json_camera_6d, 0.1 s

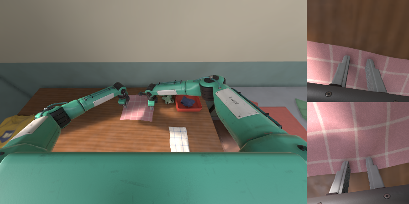R -13 40 882, 0 59 81, 7 -81 58, 28. L -235 27 890, 0 58 82, 6 -81 58, 28. Base. Head 0 54. Camera 1538, 0 -58 -82
{"right": {"position": [-0.013, 0.040, 0.882], "rotation": [-0.997, -0.061, 0.040, 0.072, -0.809, 0.584], "gripper": 0.028}, "left": {"position": [-0.235, 0.027, 0.890], "rotation": [-0.998, -0.051, 0.039, 0.064, -0.814, 0.577], "gripper": 0.028}, "base": [0.000, 0.000, 0.000], "head": [0.001, 0.948]}

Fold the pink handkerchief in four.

{"right": {"position": [-0.013, 0.043, 0.885], "rotation": [-0.997, -0.060, 0.039, 0.071, -0.809, 0.583], "gripper": 0.028}, "left": {"position": [-0.234, 0.030, 0.894], "rotation": [-0.998, -0.051, 0.038, 0.063, -0.815, 0.577], "gripper": 0.028}, "base": [0.000, 0.000, 0.000], "head": [0.000, 0.949]}
